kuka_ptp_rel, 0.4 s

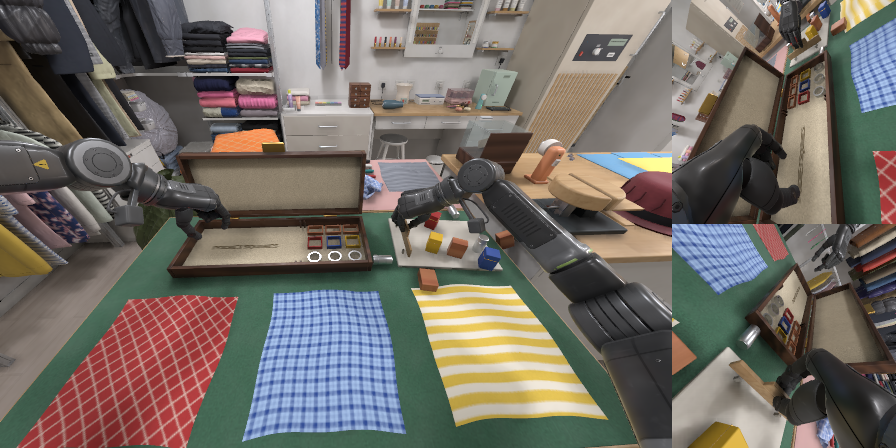R joints 77 42 -49 77 89 -73 -66, 637 -225 865, 37 -4 -93, 10 100 0, 1, tips 15 37 124, 24 52 126, 7 52 125, -10 41 59, -21 40 53. L joints -30 135 29 96 -39 33 136, 569 259 927, 15 10 -98, -57 82 -1, 26, tips 15 -19 124, 15 -75 125, 6 -43 74, -10 -40 66, -21 -39 59. Torso joints 178. Base. Head -3 30. Camera 171 -4 1269, 77 -4 -64, -5 -100 1

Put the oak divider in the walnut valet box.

R: PTP_REL {A1 3.50, A2 -0.51, A3 -0.55, A4 0.07, A5 0.67, A6 -2.20, A7 2.25}
R: GRIP(0.0)
R: SET_ring({ring_x -0.8, ring_y 1.4, ring_z -2.0})
R: SET_little({little_x -0.5, little_y 1.0, little_z -1.7})
L: PTP_REL {A1 -0.28, A2 0.01, A3 0.03, A4 -0.06, A5 0.00, A6 -0.12, A7 -0.08}
L: GRIP(25.5)
SET_torso({t1 1.0})
